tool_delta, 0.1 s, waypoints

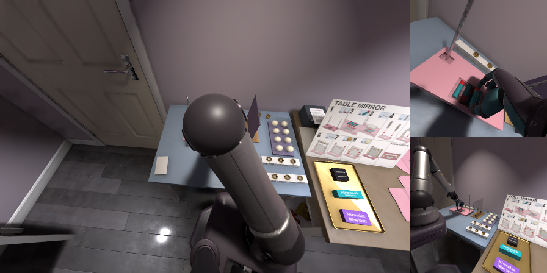R 36 689 455, 0 100 0, 10 0 100, 29, tips 15 16 124, 15 75 125, 7 45 62, -10 43 55, -22 42 51. Base. Camera 745, 0 85 53, 100 0 0

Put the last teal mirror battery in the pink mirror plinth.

R500501510501500500485t502516498i502485497m500500500r500500500l501499501 B500500500
